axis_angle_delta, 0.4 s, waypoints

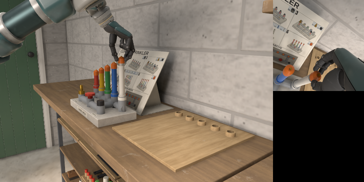R 289 -601 250, 2 1 -100, 8 -100 -1, 18, tips 14 31 124, 23 64 125, 6 64 125, -10 43 56, -22 42 51. Base. Camera -563 -398 322, 93 -29 -23, -30 -95 0

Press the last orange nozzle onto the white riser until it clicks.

position: 0.1 0.1 -0.4; gripper: 0.2; thumb: 0.3 2.8 -1.1; index: -0.1 -1.4 -0.4; middle: -0.1 -1.4 -0.6; ring: 0.0 -0.1 0.0; little: 0.1 -0.1 0.1
base: 0.0 0.0 0.0
